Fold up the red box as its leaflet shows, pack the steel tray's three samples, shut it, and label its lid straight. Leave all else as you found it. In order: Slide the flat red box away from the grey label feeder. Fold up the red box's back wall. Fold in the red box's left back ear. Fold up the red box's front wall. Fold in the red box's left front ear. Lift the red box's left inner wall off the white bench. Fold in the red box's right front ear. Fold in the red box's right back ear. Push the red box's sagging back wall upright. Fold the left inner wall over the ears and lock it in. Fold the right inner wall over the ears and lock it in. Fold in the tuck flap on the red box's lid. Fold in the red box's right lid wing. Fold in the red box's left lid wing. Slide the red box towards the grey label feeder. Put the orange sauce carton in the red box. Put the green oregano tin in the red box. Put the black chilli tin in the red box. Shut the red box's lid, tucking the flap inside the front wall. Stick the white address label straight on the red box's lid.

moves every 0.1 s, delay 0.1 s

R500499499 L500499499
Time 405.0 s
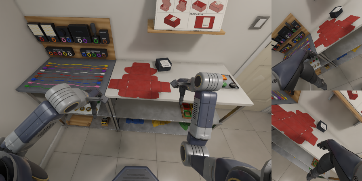C549 R559619349500600500502500600096t515488623i521606624m504606625r487607622l472604602e559628276 L452615327500600500498500400096t515512623i521394624m504394625r487393622l472396602e391603270 E501549

B504501498
B515504495
B528508490
B538511486
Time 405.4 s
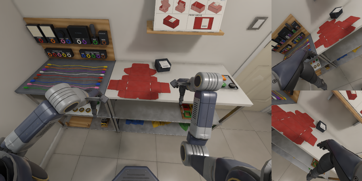C548 R559619350500600500502500600096t515488623i521606624m504606625r487607622l472604602e559628278 L452614328500600501498501400096t515512623i521394624m504394625r487393622l472396602e390604273 E501549

L499503505 B542512485
B540512486
B532510488
B520506492
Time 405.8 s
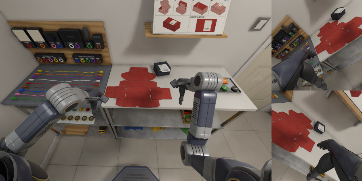C549 R559620348500600499502501600096t515488623i521606624m504606625r487607622l472604602e560628273 L452615326500600499498499400096t515512623i521394624m504394625r487393622l472396602e392603266 E501549

hold
hold
R502499496
hold
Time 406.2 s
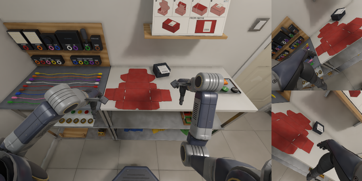C549 R559619349500600500502500600096t515488623i521606624m504606625r487607622l472604602e559628276 L452614327500600500498500400096t515512623i521394624m504394625r487393622l472396602e391604271 E501549

hold
hold
hold
hold
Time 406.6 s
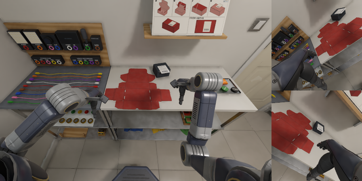C549 R559619349500600500502500600096t515488623i521606624m504606625r487607622l472604602e559628275 L452615327500600500498500400096t515512623i521394624m504394625r487393622l472396602e391603270 E501549

hold
hold
E498496
E488479
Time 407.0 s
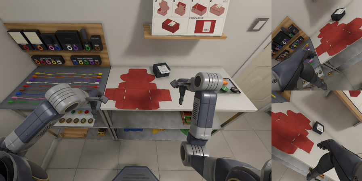C548 R559619349500600500501500600096t515488623i521606624m504606625r487607622l472604602e559628276 L452615327500600500499500400096t515512623i521394624m504394625r487393622l472396602e391603270 E501549

E474458
E467446
E473456
hold
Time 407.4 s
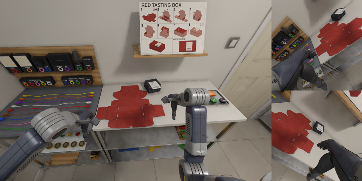C537 R544623354500600500489500599096t515488623i521606624m504606625r487607622l472604602e553632281 L441619318500600500511500401096t515512623i521394624m504394625r487393622l472396602e387607254 E494537

hold
hold
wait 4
R500499500
R498496503502499500500
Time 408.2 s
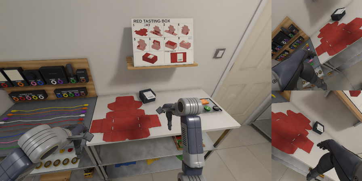C536 R542624354500600500488500599096t515488623i521606624m504606625r487607622l472604602e553632281 L439619317500600500512500401096t515512623i521394624m504394625r487393622l472396602e387608252 E493536

R496491507504498501500e507497506
R493487511505497501500e513494509
R492484514506495501500e516492511
R490482516507494501500e520491512
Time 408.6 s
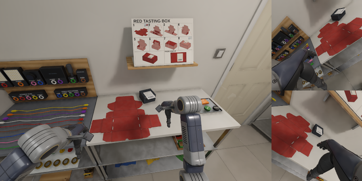C536 R540619359499600506484494599096t515488623i521606624m504606625r487607622l472604602e557630285 L439619317500600500512500401096t515512623i521394624m504394625r487393622l472396602e387608252 E493536

R490483517508494501500e525489512
R491485516507494501500e529487511
R492488513505494501500e532485510
R495494510503494501500e535483507
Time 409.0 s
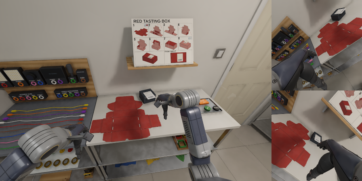C536 R535612366497599516475484595096t515488623i521606624m504606625r487607622l472604602e570624290 L439619317500600500512500401096t515512623i521394624m504394625r487393622l472396602e387608252 E493536

R499500507501495500500e536483503
R503506505499497500500e535482500
R506511502498498500500e533482497
R509515500496499500500e531484495
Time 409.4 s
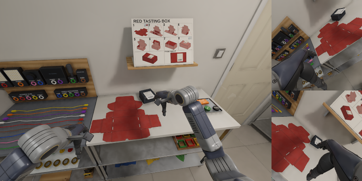C536 R535614370496599516469484594096t515488623i521606624m504606625r487607622l472604602e585616291 L439619317500600500512500401096t515512623i521394624m504394625r487393622l472396602e387608252 E493536

R511516498496500500500e526485494
R512514497496501500500e521487494
R510511497496501500500e515490495
R506507498e509493497
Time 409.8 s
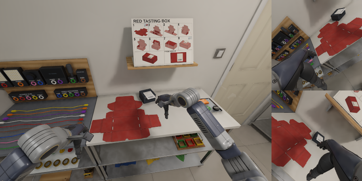C536 R540621369497600509469491595096t515488623i521606624m504606625r487607622l472604602e595610288 L439619317500600500512500401096t515512623i521394624m504394625r487393622l472396602e387608252 E493536

R503503498e504497499
hold
hold
hold
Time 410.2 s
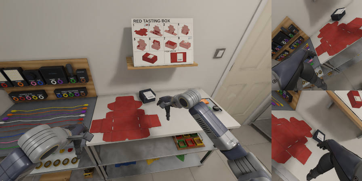C536 R541622369497600508469491595096t515488623i521606624m504606625r487607622l472604602e596609287 L439619317500600500512500401096t515512623i521394624m504394625r487393622l472396602e387608252 E493536

hold
hold
R500499498
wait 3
R500502499 L500502499
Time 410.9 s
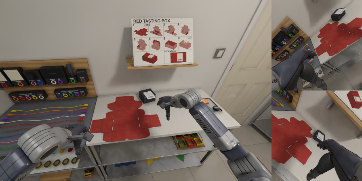C536 R541622369497600508469491595096t515488623i521606624m504606625r487607622l472604602e596609287 L439619317500600500512500401096t515512623i521394624m504394625r487393622l472396602e387608252 E493536

R500508499e500507501 L500508499e500508500
R500515499e500515502 L500515499e500516501
R500521499e499521501 L500522499e501522500
R500526499e498524499 L500526499e501524496
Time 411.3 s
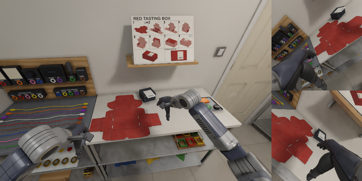C536 R541623369497600508469491595096t515488623i521606624m504606625r487607622l472604602e596608287 L439620317500600500512500401096t515512623i521394624m504394625r487393622l472396602e387607252 E493536

R500523499e499522500 L500523499e501522498
R500519499e499520501 L500519499e500520501
R500519499e500519501 L500519499e500520501
R500520499e500520501 L500520499e500520501
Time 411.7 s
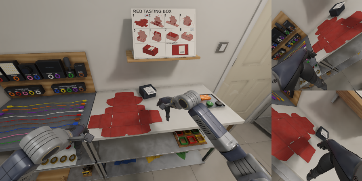C536 R540624369497600508469491595096t515488623i521606624m504606625r487607622l472604602e596610287 L439621317500600500512500401096t515512623i521394624m504394625r487393622l472396602e387609251 E493536

R500519499e499520501 L500520499e500520501
R500516499e500518503 L500516499e499518503
R500510499e501512504 L500509499e499512506
Re500505503
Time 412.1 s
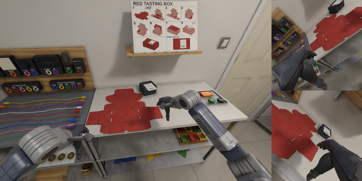C536 R541622369497600508469491595096t515488623i521606624m504606625r487607622l472604602e596609287 L439619317500600500512500401096t515512623i521394624m504394625r487393622l472396602e387608252 E493536

hold
hold
hold
hold
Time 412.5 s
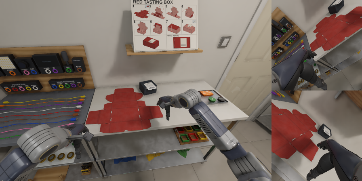C536 R540622369497600508469491595096t515488623i521606624m504606625r487607622l472604602e596609287 L439619317500600500512500401096t515512623i521394624m504394625r487393622l472396602e387608252 E493536

Rt504502501i500502499
Rt531521502i501510496m500507499r500502499
Rt555551491i503526485m500518496r499512496l498504498
Rt555579471i505533477m500532489r497520491l494509493
R500499499t521590454i505528477m500537480r496532480l490515487
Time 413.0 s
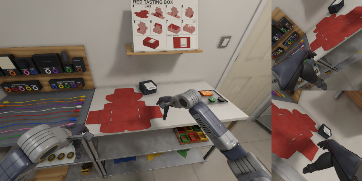C536 R540622369497600508469491595087t558518622i523621617m504619623r487614619l471606601e596609287 L439619317500600500512500401096t515512623i521394624m504394625r487393622l472396602e387608252 E493536

Rt490569460m501524485r496525482l490516485
Rm501511491l493511488
Rt485514492m500506494r499507493l497506493
Rt492506497m500505495l499502497
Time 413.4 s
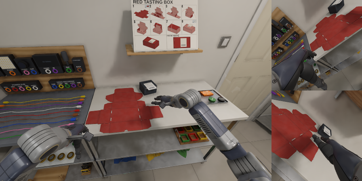C536 R540622369497600508469491595030t561600577i527640601m505650606r483643600l460622587e596609287 L439619317500600500512500401096t515512623i521394624m504394625r487393622l472396602e387608252 E493536

R500503501t495503499r500502498 L498501510503501498500
R500509504501498501500t496502500 L494503532508502493500
R499513507501497501500t498501499 L490505548511502489500
R500515508501496500500 L488506554513502488500e509513491
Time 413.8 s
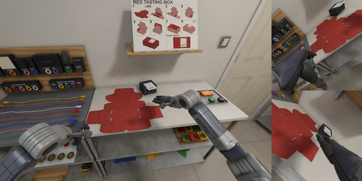C535 R540625371496600509467490594028t555603575i527640601m504653602r483645598l460623585e595611287 L437620330509599509510508401096t515512623i521394624m504394625r487393622l472396602e389612249 E493536

R500516508502496500500 L488506555514502488500e508511496
R500515508502497501500 L488505554514503488500e510510502
R500514508502497501500 L489505554514503488500e510508507
R500514508502496501500i500503496 L489505554514502488500e508505512
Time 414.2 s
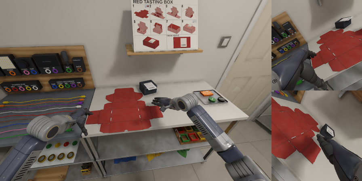C536 R540632375494599511462488592028t555604575i527640601m504653602r483645598l460623585e594613285 L433623355528592527509526404096t515512623i521394624m504394625r487393622l472396602e393615250 E493536

R499515508502496501500 L489506554514502488500e507501518
R499515508502497501500 L489506555513502489500e506497524
R500515508502497500500 L489506555513502489500e506493530
R500515508502497500500 L489506555512502490500
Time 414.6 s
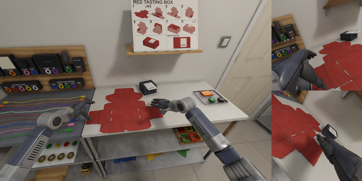C536 R540638378493599513457485589028t555604575i526640601m504653602r483645598l460623585e593615284 L429625377542581540511539409096t515512623i521394624m504394625r487393622l472396602e395614260 E493536

R500513508501497501500 L489505553511501491500
R500512507501498501500 L490504549510501492500
R500511506502498500500 L492504543509501493500
R500507503 L497502526506500495500
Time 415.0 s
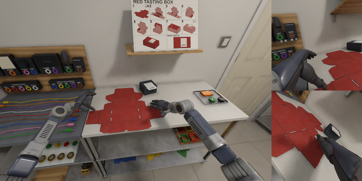C536 R540645382492599515453483587028t555604575i526640601m504653602r483645598l460623585e591616285 L424628402554567550514552416096t515512623i521394624m504394625r487393622l472396602e405611277 E493536

L501500509
hold
hold
L501498499501500500500
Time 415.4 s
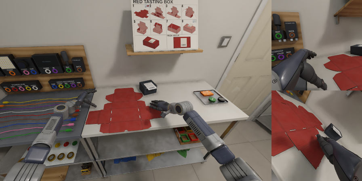C536 R540646383492599515453483587028t555604575i526640601m504653602r483645598l460623585e591616285 L424628405555565552516553417096t515512623i521394624m504394625r487393622l472396602e408611280 E493536

L501499499
R500500500
hold
hold
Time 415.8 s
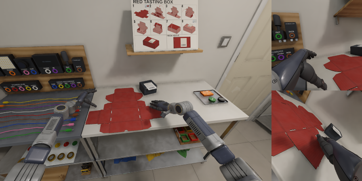C536 R540646383492599515453483587028t555604575i526640601m504653602r483645598l460623585e591616285 L424628405555565553516554417096t515512623i521394624m504394625r487393622l472396602e408611280 E493536

hold
R500506500 L500505499
R500512500 L500511499
R500514499 L501513498
R501513499 L501512498
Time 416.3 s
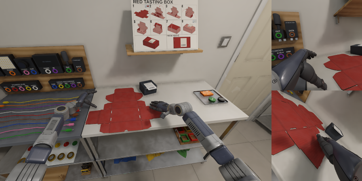C536 R540649383492599515453483587028t555604575i526640601m504653602r483645598l460623585e590617284 L424631405555565552516554417096t515512623i521394624m504394625r487393622l472396602e410612280 E493536

R501508499 L500507499
Ri500502497
hold
Ri501501497 Lt497502499
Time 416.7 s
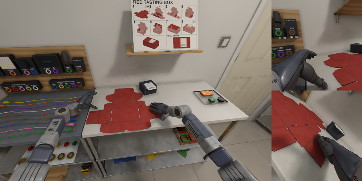C535 R540652384491598516453482587030t555604575i526643598m504654601r483645598l460623585e589618284 L424633405556564553516554417096t517511624i521394624m504394625r487393622l472396602e411612281 E493536

R500501498i501501497m500499501 L501503497500500500500
R501501489499499500500i501501497 L501504488499500497500t496502499
R502501480i501501497m500499502e505504486 L502505479497501494500
R503501475i501501497 L502505474496501493500t496505498
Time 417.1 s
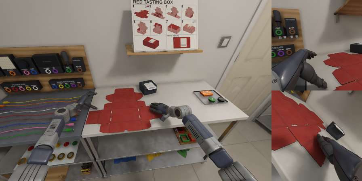C536 R540652381491598516453481586030t555604575i526643597m504654601r483645598l460623585e590620279 L424634402558563551518551416096t517508624i521394624m504394625r487393622l472396602e409615277 E493536

R503500474499499499500i501501497m500498503 L501504472496501493500t495507498e491511477
R503500474i501501496m500496504 L501504473496501493500t495508497e492510477
R503501475498499500500i501502495m500495505 L501504474496501493500t495508497e495511478
R503501475498498500500m500496504 L502505473496501492500e498511478
